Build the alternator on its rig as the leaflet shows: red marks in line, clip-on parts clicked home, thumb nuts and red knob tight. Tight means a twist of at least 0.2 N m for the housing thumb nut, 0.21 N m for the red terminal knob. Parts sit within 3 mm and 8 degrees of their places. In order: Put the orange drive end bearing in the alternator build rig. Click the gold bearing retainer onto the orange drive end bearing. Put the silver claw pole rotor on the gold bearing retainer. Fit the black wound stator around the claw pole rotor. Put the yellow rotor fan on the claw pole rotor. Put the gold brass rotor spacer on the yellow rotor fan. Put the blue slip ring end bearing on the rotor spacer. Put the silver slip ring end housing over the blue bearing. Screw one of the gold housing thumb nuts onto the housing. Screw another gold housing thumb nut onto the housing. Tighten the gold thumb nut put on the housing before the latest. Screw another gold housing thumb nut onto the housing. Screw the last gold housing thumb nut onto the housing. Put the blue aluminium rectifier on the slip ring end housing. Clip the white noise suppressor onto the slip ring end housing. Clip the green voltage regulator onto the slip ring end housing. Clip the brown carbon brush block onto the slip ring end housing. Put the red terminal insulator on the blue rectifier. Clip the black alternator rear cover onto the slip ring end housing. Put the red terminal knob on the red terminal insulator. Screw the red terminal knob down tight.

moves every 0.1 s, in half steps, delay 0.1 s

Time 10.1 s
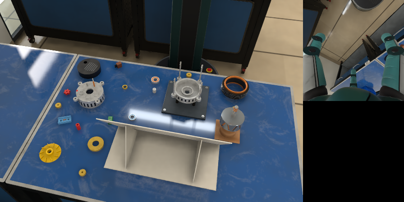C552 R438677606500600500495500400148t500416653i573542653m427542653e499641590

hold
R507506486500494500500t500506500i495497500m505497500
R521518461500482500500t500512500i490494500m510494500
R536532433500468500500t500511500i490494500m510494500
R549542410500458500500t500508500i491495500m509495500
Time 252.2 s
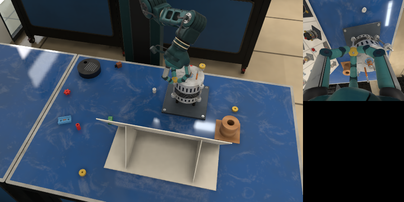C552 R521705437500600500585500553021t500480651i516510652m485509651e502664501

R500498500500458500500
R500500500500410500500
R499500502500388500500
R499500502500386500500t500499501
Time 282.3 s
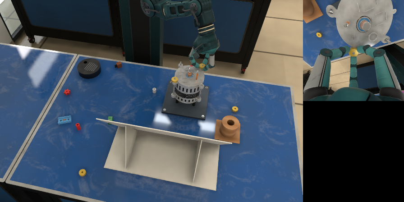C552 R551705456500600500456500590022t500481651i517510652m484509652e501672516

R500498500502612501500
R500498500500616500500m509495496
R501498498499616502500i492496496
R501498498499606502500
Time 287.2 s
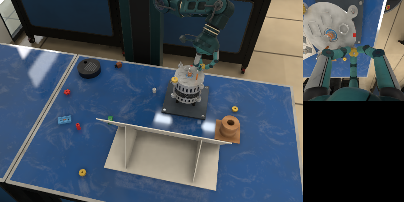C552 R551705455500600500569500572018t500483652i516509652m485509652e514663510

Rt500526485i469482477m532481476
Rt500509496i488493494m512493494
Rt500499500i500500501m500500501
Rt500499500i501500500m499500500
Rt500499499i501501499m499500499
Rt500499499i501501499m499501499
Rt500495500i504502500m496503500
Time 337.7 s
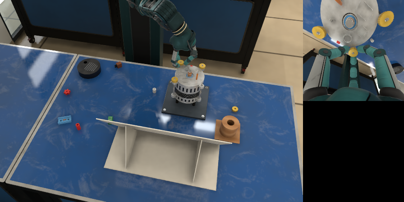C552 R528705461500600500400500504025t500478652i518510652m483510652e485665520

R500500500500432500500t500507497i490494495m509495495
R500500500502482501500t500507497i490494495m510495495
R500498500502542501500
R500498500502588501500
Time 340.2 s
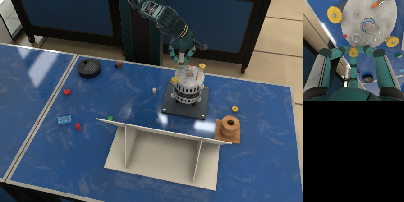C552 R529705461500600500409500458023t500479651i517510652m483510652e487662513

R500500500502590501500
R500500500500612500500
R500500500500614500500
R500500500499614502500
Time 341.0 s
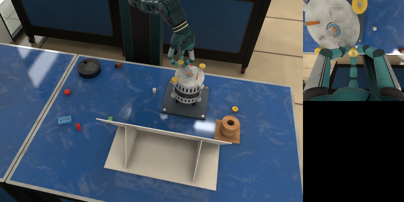C552 R528705461500600500427500569021t500480651i516509652m484509652e484667527

R500500500500412500500
R500500500500390500500
R500500500500386500500t500499501
R501500498500384500500t500503499i495497498m505497498
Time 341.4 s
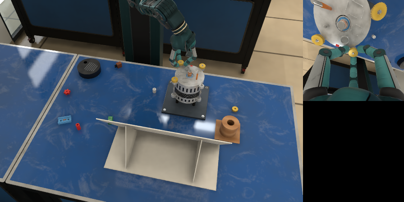C552 R528705461500600500403500525024t500479652i517510652m483510652e484665523

R501500498501392498500t500507498i491495496m509495496
R501498498503432499500t500507497i490494495m510494496
R500498500502484501500
R500500500500544500500
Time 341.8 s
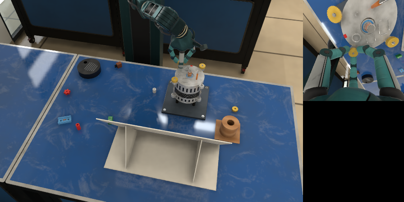C552 R528705461500600500409500458021t500480652i516509652m484509651e488661512

R500500500500590500500m509495495
R500498500500610500500
R502500501500614500500
R502500501497614501500
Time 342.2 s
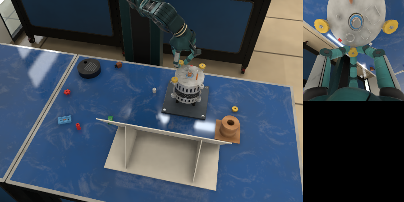C552 R528705461500600501400499506021t500480651i516509651m484509651e485664519

R500498500497606501500t500504498i493496497m507496497
R501498498498566499500t500501499i498499499m502499499
R501500498498518499500t500499500i501500500m499500500
R500500500500458500500
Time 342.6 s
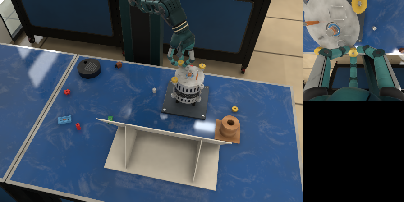C552 R528705461500600500427500569022t500480651i516509652m484509652e484667527

R500500500502412501500t500499500
R501500498500390500500
R501500498500384500500t500499501
R500500500501384498500t500502499i495497498m505497498
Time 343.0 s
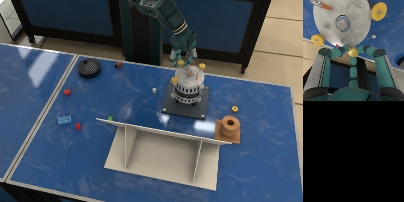C552 R528705461499600500403499525024t500479651i517510652m483510652e485665522

R500500500503394499500t500506498i491495496m509495496
R500500500503432499500t500507497i490494495m510494495
R502500501503482499500
R500500500500542500500
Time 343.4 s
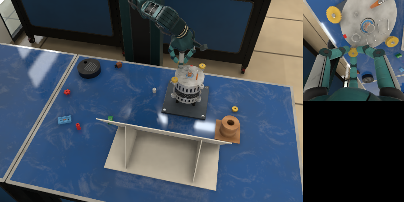C552 R528705461500600500410500456021t500480651i516509651m484509651e488661512

R499500502500588500500
R501498503500610500500
R502500501500614500500
R502500501500616500500
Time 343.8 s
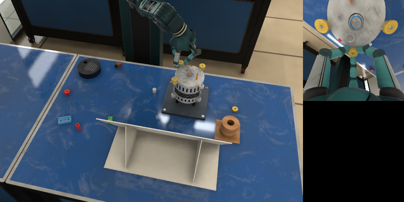C552 R528705461500600500400500495021t500480651i515509651m484509651e485665520

R502498501500608500500
R503498499498568499500
R501498498497526501500
R501498498
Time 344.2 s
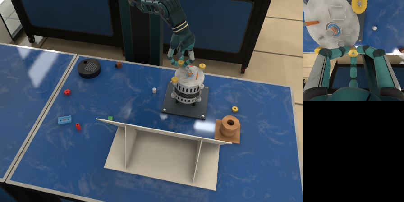C552 R528705461500600501427500569021t500480651i516509651m484509651e484667527

Ri491495496
Rt500504499i493496497m507496497
R501498498500498500500t500501500i498499499m502499499
R500500500500490500500t500499500i501500500m499500500
R500500500500452500500
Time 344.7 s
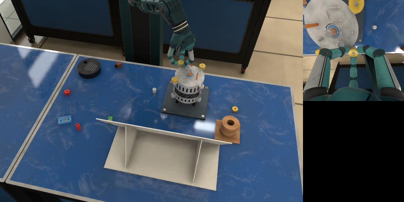C552 R528705461500600500429500570022t500480651i516509651m484509652e484667528

R500500500502412501500
R501500498500390500500
R500500500501386498500t500499501
R498500499501386498500t500502499i495497498m504498498
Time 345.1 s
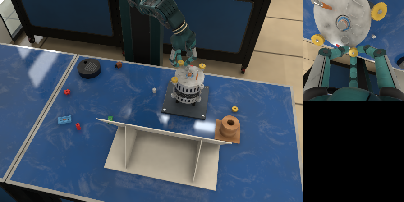C552 R529705461499600500403499524024t500479651i517510652m483510652e485665522

R501500498501392498500t500505498i491495496m508495496
R503500499502432501500t500507498i490494496m509495496
R500500500502482501500m509495496
R500500500500542500500
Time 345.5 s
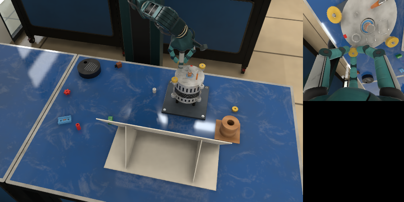C552 R528705461500600500410500456021t500480651i516509651m484509651e488661512

R499500502500590500500
R501500503500612500500i492496496
R502500501500614500500
R500500500500614500500
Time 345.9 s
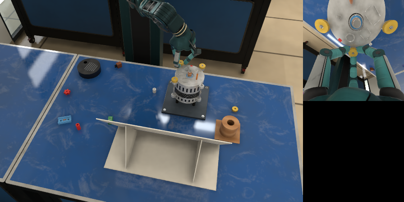C552 R528705461500600500400500506021t500480651i516509652m484509651e485665520

R500500500500608500500t500504498i494496497m506496497
R502500501497568501500t500501499i498499499m502499499
R502500501497516501500t500499500i501500500m499500500
R500500500500458500500t500499500i501500500
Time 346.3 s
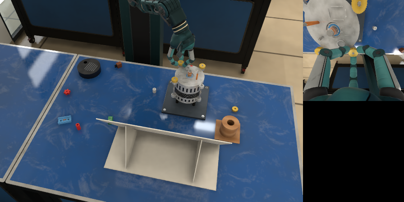C552 R528705461500600500427500569022t500480651i516509652m484509651e484667527

R498502499502412501500
R501500498500390500500
R501500498500384500500t500498501i499499501m498501501
R500500500501384498500t500500501i498499499m501500500
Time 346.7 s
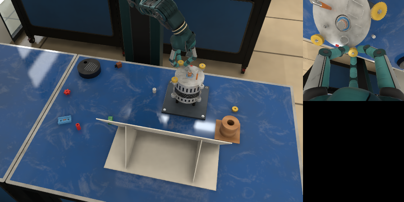C552 R528705461499600500406499534024t500478652i517510652m483510651e485665522

R500500500501394498500t500504499i494497497m505497498
R501498498501432498500t500508497i490494495m509495496
R501498498502484501500t500507497i490494495m509495496
R500498500502544501500t500504498i492496497m507496497
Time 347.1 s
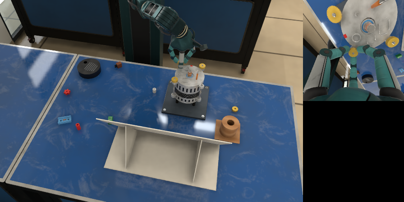C552 R528705461500600500410500456022t500480652i516509652m484509651e487662513

R502498501500590500500t500502499i495497498m505497498
R499498502498610499500
R499500502498614499500t500504499i493496497m507496497
R502500501500614500500t500505498i492496496
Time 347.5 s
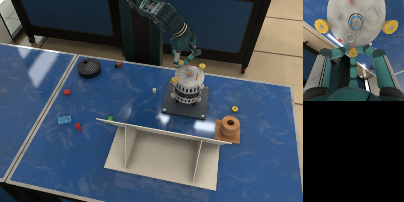C552 R528705461500600500400500506022t500480652i516509652m484509651e485665520

R503498499499606502500t500504498i494497497m506497497
R503498499497568501500t500501499i498499499m502499499
R500498500497518501500t500499500i501500500m499500500
R500500500500458500500t500498500
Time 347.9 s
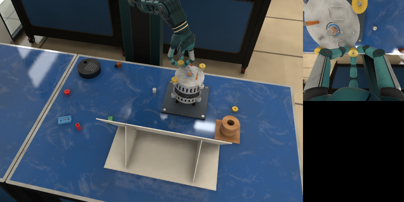C552 R529705461500600501427500569022t500480651i516509652m484509651e484667527

R500500500500412500500
R499500497500390500500
R499500497500386500500t500501501i501500500m501500501
R501500498500386500500t500503501m500500501
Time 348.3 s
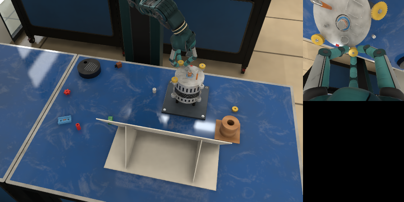C552 R528705461499600500403499524025t500478651i517510652m483510652e485665522

R500500500501392498500m499501501
R500500500503432499500t500501500m501499500
R500500500502482501500t500502498i495497498m506497497
R497500501502542501500t500506497i491495496m510494495
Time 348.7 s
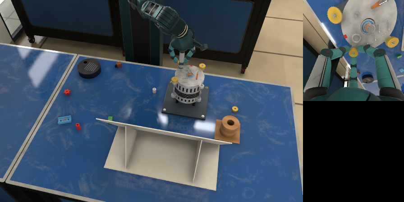C552 R529705461500600500410500456025t500480653i518510652m482510653e488661512

R497500501500588500500t500503499i495497498m507496497
R499498502500610500500t500504499i495497498m507496497
R501498503500614500500t500505498m507496497
R500500500498616499500t500507497i493496497m508495496
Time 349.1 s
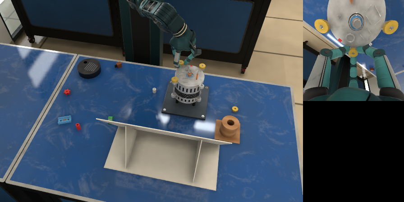C552 R528705461500600500400500495022t500480652i516509651m484509652e485664519

R500500500497606501500i492495496m509495496
R500498500497568501500t500507497i491495496
Ri492495496m509494495
Rt500506497i494496496m507495496
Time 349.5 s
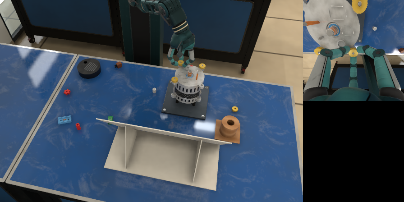C552 R528705461500600500427500569021t500481652i516509652m484509652e484667527

Rt500504498i495496497m506496497
Rt500503499i496497498m504497498
Rt500501500i499499500m502499500
R500500500500492500500t500499500i501500500m500500499
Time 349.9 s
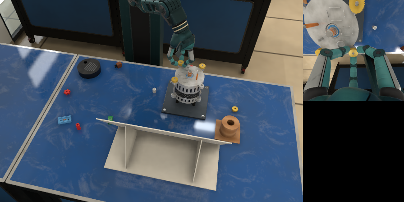C552 R528705461500600500429500570022t500480652i516509651m484509652e484667528

R500500500500454500500m499500500
R500500500502412501500t500499500i501501500
R500500500500390500500m499500500
R501500498501386498500t500499500m502499500
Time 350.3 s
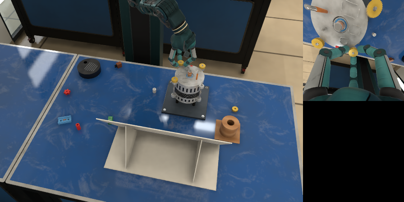C552 R528705461499600500406499534025t500479652i518510652m482510652e484666525

R499500497501386498500t500502499i498499499m503498499
R501500498501394498500t500505498i494496497m507496497
R500500500500432500500t500508497i490494496m510494495
R500498500502482501500m510494495
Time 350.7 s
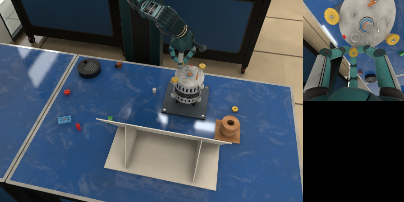C552 R529705461501600499409500458022t500481651i517510651m484509652e487662514

R500500500502542501500i491495496
R500500500502590501500t500503499i495497498m507496497
R499500502500612500500
R500500500500614500500t500504498i494497497m508496496
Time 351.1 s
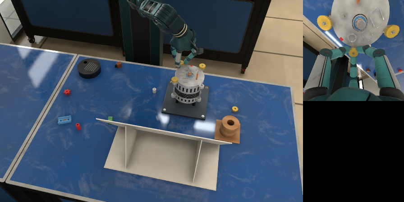C552 R528705461500600501401500485021t500481651i516509651m484509652e486663517

R500500500499614502500t500506497i492496496m509495495
R500500500497606501500t500505498i494497497m507496497
R500498500498568499500t500501500i498499499m502499499
R500498500498518499500t500499500i501500500m499500500
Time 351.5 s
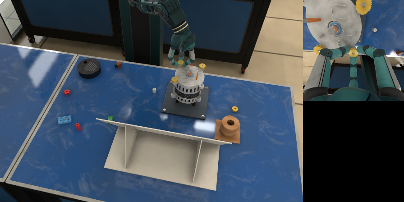C552 R529705461500600500425500567021t500481651i516509651m484509652e484666526

R500500500500458500500t500498500i501501500
R500500500500412500500
R500500500500388500500
R500500500500384500500t500501501i501501501m499500500
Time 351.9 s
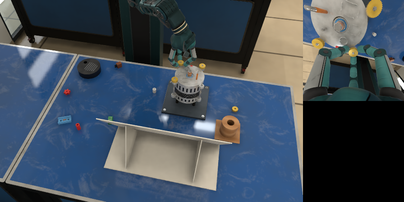C552 R528705461500600500406500535025t500478652i518510652m483510652e484666525

R501500498500384500500t500503501
R501500498501392498500
R500500500503432499500t500501499i498499499m502499499
R499500502503482499500t500503498i494496497m507496497
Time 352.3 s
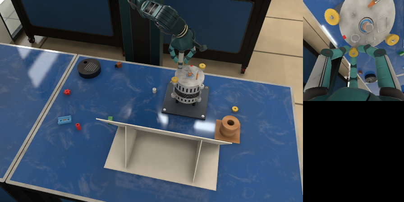C552 R529705461500600499407500464025t500480653i519511653m482511652e487662514

R497500501502544501500t500506497i490494496m510494496
R497498501502590501500t500503499i496497498m506497498
R499498502500610500500t500504498i496498498
R502500501498614499500t500505498i495497498m506496497
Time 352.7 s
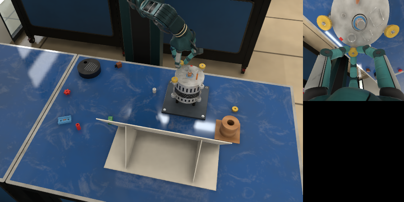C552 R528705461500600501400500495022t500480652i516509651m484509652e486663517

R502500501497616501500t500506497i494496497m507495496
R500498500497608501500t500505498i495497498m506496497
R500498500498568499500t500501499i498499499m502499499
R500498500498516499500t500499500i501500500m499500500
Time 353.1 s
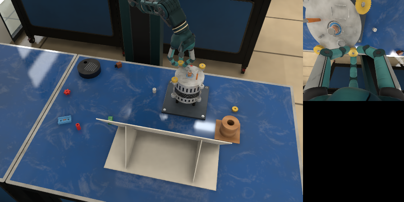C552 R528705461500600500422499562021t500480652i516509651m484509652e484667527

R500500500500456500500t500498500i501501500m499501500
R500500500502412501500
R501500498500390500500
R501500498500386500500t500502501i501501501m501499501
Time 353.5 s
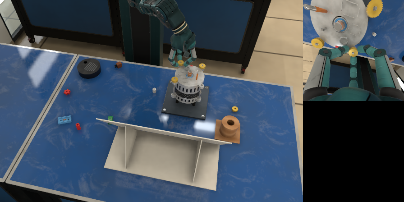C552 R528705461499600500406499534025t500478652i518510652m483510652e484666525

R500500500500386500500t500503501m503498501
R500498500501392498500t500504500
R500498500501432498500t500502499i497498499m503498498
R499500497502484501500t500504497i492495496m507496495
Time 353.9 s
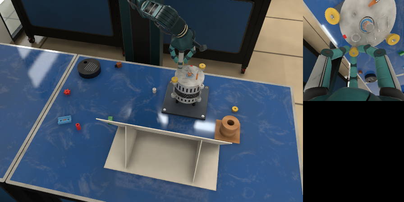C552 R529705461500600500409500458024t500481653i519511653m483510654e487662514

R497500498502544501500t500507496i488493494m512493493
R498500499500588500500t500504498i493496497m508495496
R500500500500610500500t500504498
R500498500500614500500t500506498m509495496
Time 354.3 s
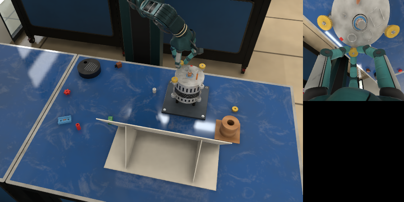C552 R529705461500600500401500485021t500481652i516509651m484509652e486663517

R500498500499614502500i492496497m510494495
R500500500497606501500t500507497i492495496m510493494
R500498500498568499500
R500498500498526499500m510493494
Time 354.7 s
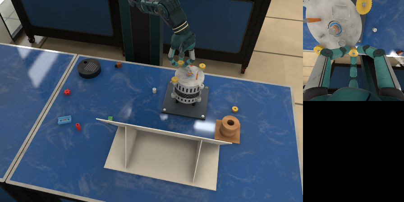C552 R529705461500600500425500567021t500481652i516509652m484509652e484666526

Rt500505498i493496497m508494496
Rt500504499i495497498m507495497
Rt500503499i496498499m505496498
Rt500501499i499499499m502499499
R498500499500492500500t500500499i500500499m500500499
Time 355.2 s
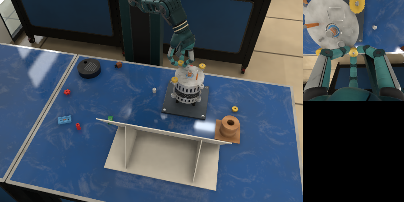C552 R529705461500600500429500570022t500481652i517510652m484509652e484667528

R498500499500452500500t500499500i501500500m499500500
R499500502502412501500t500499500i501501500m499500499
R500500500502390501500t500499500
R500500500501386498500i499499500m502499500
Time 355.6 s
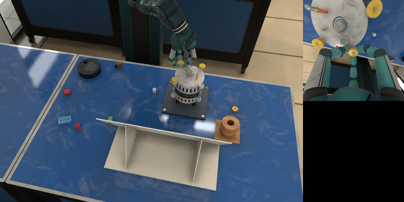C552 R528705461499600500406499535025t500479652i518510652m482510652e484666525

R498500499501384498500t500501500m501499500
R500500500501394498500t500504499i495497498m506497498
R500500500503432499500t500507497i491495495m509495495
R500500500502482501500t500507497i491495495m510494495
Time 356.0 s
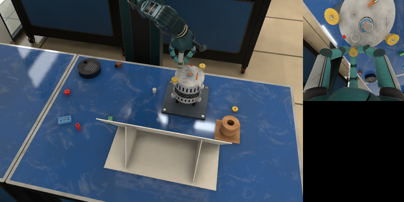C552 R529705461500600499409500459022t500480652i517510652m483510652e487662514

R500500500502542501500t500505498i493496497m508495496
R500498500500590500500t500503499i495497498m506497497
R499498502500612500500
R499500502500614500500t500504498i494497497m507496496
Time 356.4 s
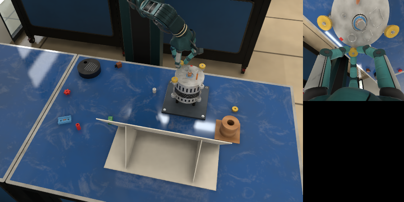C552 R528705461500600500400500496021t500480652i516509651m484509652e486663517

R500500500500614500500t500506498i493496497m508495496
R500500500497606501500t500505498i494497497m506496497
R500498500497566501500t500501499i498499499m502499499
R500498500498518499500t500499500i501500500m499500500
